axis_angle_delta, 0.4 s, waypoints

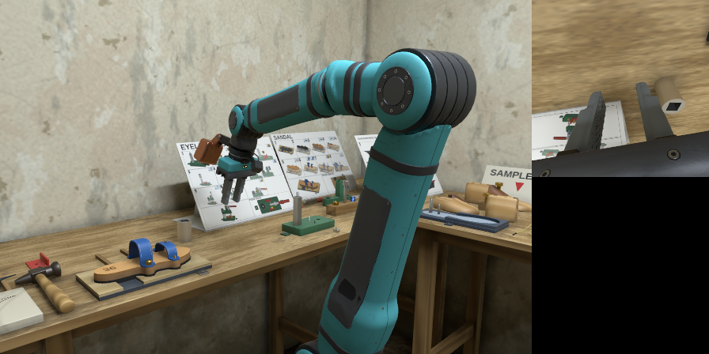R 436 -204 130, 29 -6 -96, 24 97 1, 33. Camera -189 782 386, 46 -87 -17, -89 -46 0

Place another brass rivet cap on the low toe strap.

position: -1.3 -16.0 0.0; rotation: -0.26 -0.91 0.33 8.9
